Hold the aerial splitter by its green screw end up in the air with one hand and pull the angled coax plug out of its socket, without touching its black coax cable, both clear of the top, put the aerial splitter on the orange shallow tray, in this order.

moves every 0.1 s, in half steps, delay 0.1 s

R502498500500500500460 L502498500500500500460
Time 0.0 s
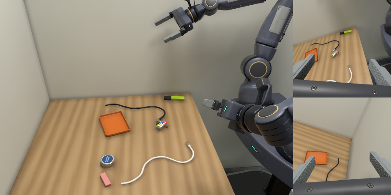C533 R512588511411544488472469591110e640545514 L554612403481544588592540500110e630545364

R502498500500500500460 L496504506500494496460
R502498500500500500460 L487510513501484488460
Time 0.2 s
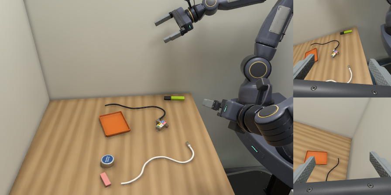C533 R512588511411544488472469591110e640545514 L554612403481544588592540500110e630545364

L477518523501474482500
R502500500500500500460 L470522530501468480460
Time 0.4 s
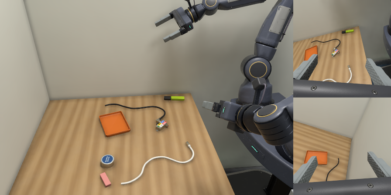C533 R512588511411544488472469591095e640545514 L552613404477545586593535507090e630545364

R502500502500500500460 L468526534499466480469
R502498502500500500460 L468526536499466482500
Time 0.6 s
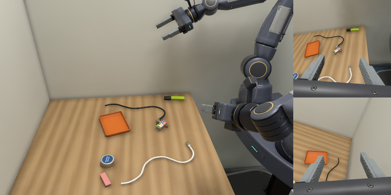C533 R512588511411544488472469591066e640545514 L548616408470547583594528518070e630544364

R502498500500500500468 L468526536499466482500
L470526534497464482500
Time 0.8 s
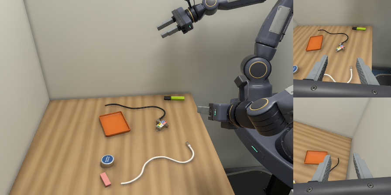C533 R512588511411544488472469591037e640545514 L545619412464549579593522529052e630544364

L472526534497464484500
L472526536497464484500
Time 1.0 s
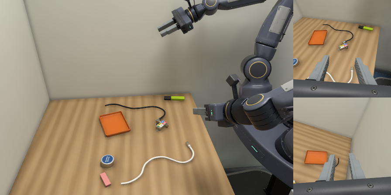C533 R512588511411544488472469591027e640545514 L541622415458553574590516540052e629544365

L472528536497464484500
L474528536495464486500
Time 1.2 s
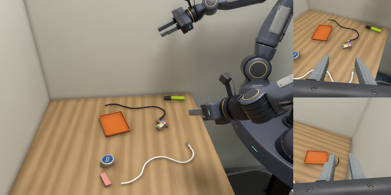C533 R512588511411544488472469591027e640545514 L538625419452556567585511552052e628544366

L476528536495464488500
L476526536495464488500
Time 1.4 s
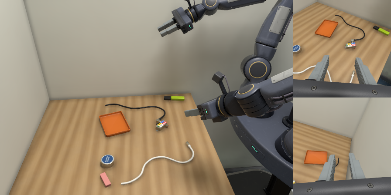C533 R512588511411544488472469591027e640545514 L535628422446559560578508562052e625544367

L476528536497462488500
L476526536497462488500
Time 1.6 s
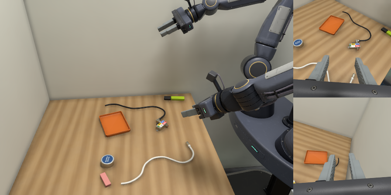C533 R512588511411544488472469591027e640545514 L533631426442563552570506571052e622544369

L480528535495462490500
L480524537496462492500e462496565
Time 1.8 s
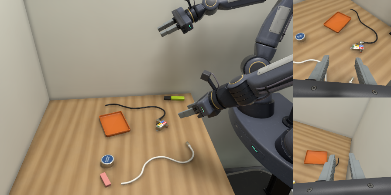C533 R512588511411544488472469591027e640545514 L530634430438566543560504580052e617544372

R496504492496496498500 L480526535495462490500e462498572
R489510481488490495500 L480524537496462492500e460502571
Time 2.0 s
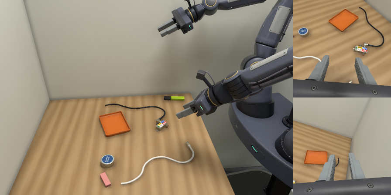C533 R512588511411544488472469591027e640545514 L528637434435568533548503588052e613544378

R478518465483486491500 L484526535496462492500e458508563
R471524456481484487500 L484526537498462494500e456512567
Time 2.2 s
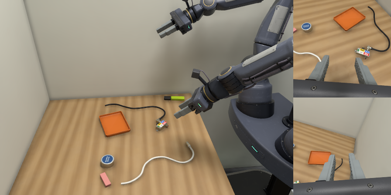C533 R510590509413546482468475591027e638545516 L526640438433571523535503593052e609544385

R469528452481484485500 L484526537498462494500
R469528452481482485500 L486526537498462494500
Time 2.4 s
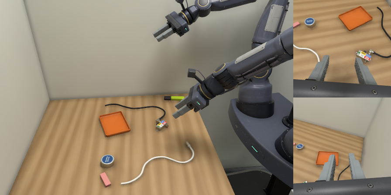C533 R507593504416548474462482591027e633544519 L524642441433573513523503597052e604545392

R469528450481482485500 L488526537498462496500
R471528452483482485500 L488526537498462496500
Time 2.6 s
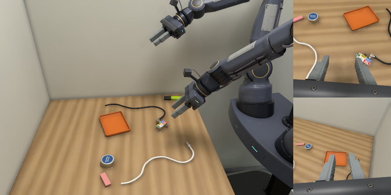C533 R503596499421551465455491589027e626544521 L522645445433574503509504600052e600547399

R471528450485484483500 L490526539500462496500
R471528452485484481500 L492526537500462496500
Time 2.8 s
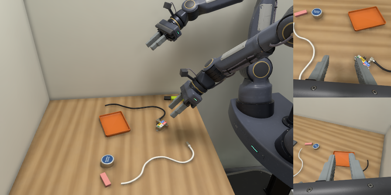C533 R500599494427553457449499586027e619543522 L521648449435575493495505600052e596550407

R471528450487484479500 L492526537500462498500
R471528452489484477500 L492528539500462498500
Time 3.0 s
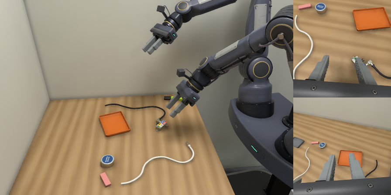C533 R497602489434556450445507583027e612543522 L520651453437576484481505598052e593553414

R473528452493486476500 L494528538502462500500
R473528456494490474500 L494528536502462500500
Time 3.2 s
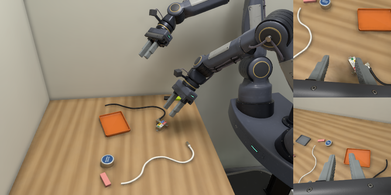C533 R493605484442559445441515579027e603544521 L519654457441577476468505595052e589558421

R473530454498492472500 L494530536502460500500
R471530456500496472500 L494532534502462500500
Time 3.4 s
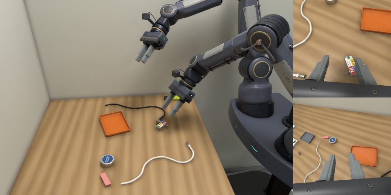C533 R490608480450564442440523577027e596545521 L518657461445577468455504589052e587563428

R471528458504500472500 L494534530504462500500
R474526462506504472500 L496534526506462502500
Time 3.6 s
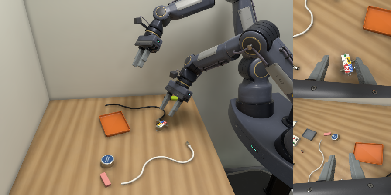C533 R487612475457569442442528576027e588547519 L517661465450577461443504582052e585569434

R478522469508506475500 L495530516506464502500
R484518475509506479500 L494526506504470502500
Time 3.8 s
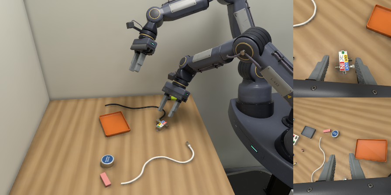C533 R484615471464575444446532578027e582549515 L516665468455578457432502573052e582575439

R491510485505504486500 L496518498504480502500
R498504492 L500508496502492500500
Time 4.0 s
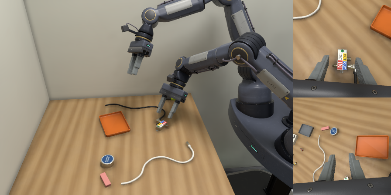C533 R482617469468579447450533580027e577550512 L516667468460579453425501566052e580580441

R500498498500502500500
R502498498 L502498498500500500500
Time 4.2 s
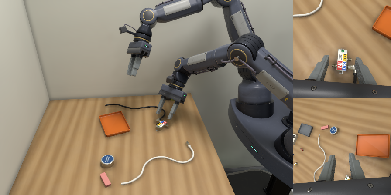C533 R482617469469579448451534580027e575551511 L515668468461579453423500564052e580581442

hold
hold
L502498500
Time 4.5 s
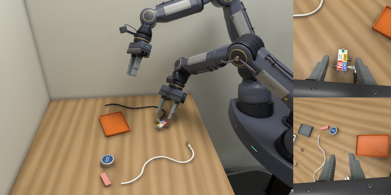C533 R482617469468579448451534581027e576551511 L515668468461579453423500564052e580582442

hold
R504496498 L504496500
hold
R504496498
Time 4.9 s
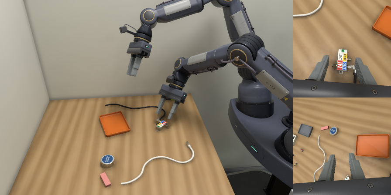C533 R482617469468579448451534581027e576551511 L516668468461579453423500564052e580581442

hold
hold
L491518487
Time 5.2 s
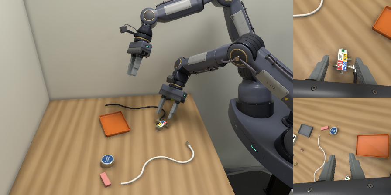C533 R482617469468579448451534581027e576550511 L516668468461579453423500564052e580581442

L480538475
L474548470
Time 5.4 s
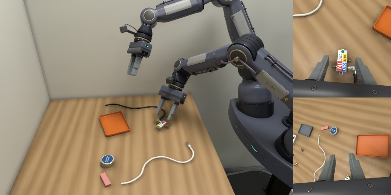C533 R482617469468579448451534581027e576550511 L514670467461579453423500564052e579582442

L476542473
L483534477
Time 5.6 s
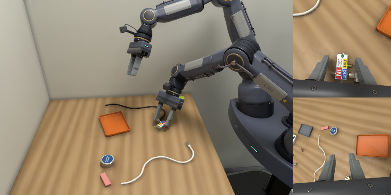C533 R482617469468579448451534581027e576550511 L512675464461579453423501564052e577585441

L489524485
L496512492
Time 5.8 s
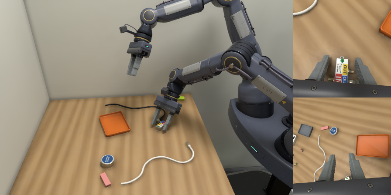C533 R482617469468579448451534581027e576550511 L510679462461579453423500564052e575587440

hold
hold
